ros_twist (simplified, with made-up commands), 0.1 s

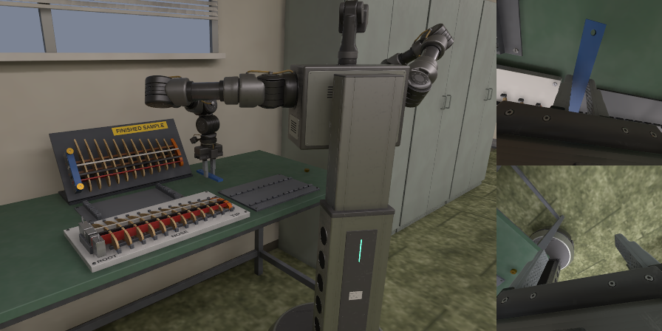R 492 -386 1029, 0 0 -100, 13 -99 0, 110. L 292 466 898, 0 0 -100, 52 -86 0, 23. Base. Camera -1174 512 1383, 95 -14 -29, -14 -99 0

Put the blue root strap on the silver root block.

right_twist: {linear: {x: 0.000, y: 0.000, z: 0.000}, angular: {x: 0.00, y: 0.00, z: 0.00}}
right_gripper: {position: 0.110}
left_twist: {linear: {x: -0.155, y: 0.174, z: 0.016}, angular: {x: 0.00, y: 0.00, z: 0.00}}
left_gripper: {position: 0.000}
cmd_vel: {linear: {x: 0.000, y: 0.000}, angular: {z: 0.00}}
